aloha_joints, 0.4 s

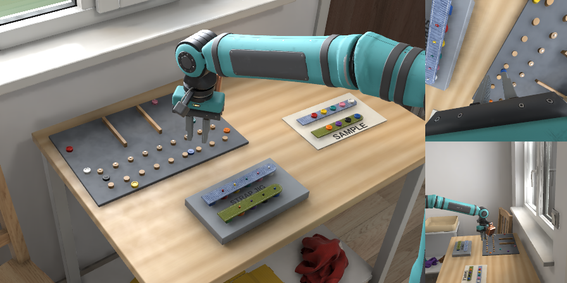R joints 2 5 104 0 70 64, 695 -25 79, 0 0 -100, 92 40 0, 25. Base. Camera 91 809 923, 43 -64 -64, -81 -59 4
[0.039, 0.093, 1.821, 0.000, 1.225, 1.121, 0.22, 0.000, 0.000, 0.000]

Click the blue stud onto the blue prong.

[0.047, 0.138, 1.806, 0.001, 1.197, 1.469, 0.22, 0.000, 0.000, 0.000]
